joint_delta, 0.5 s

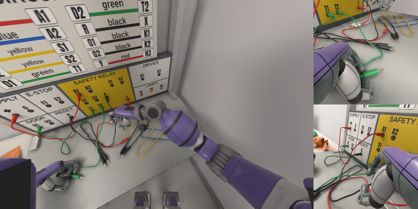R joints 45 10 -52 100 59 -51 -8, 363 189 916, -21 51 -84, 46 80 37, 11, tips 17 28 107, 17 66 108, 6 43 74, -10 40 66. L joints -33 31 38 105 103 -67 -45, 168 351 821, -13 -55 -82, -97 25 -1, 12, tips 17 -28 106, 17 -66 108, 6 -44 74, -10 -40 66. Torso joints 479. Base. Head 0 52. Camera 137 0 1362, 62 0 -79, 0 -100 0

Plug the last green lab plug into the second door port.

Ri500500500m500500500r500500500 L500500499500499500501492t500495500i500506500m500500500r500500501 B500500500
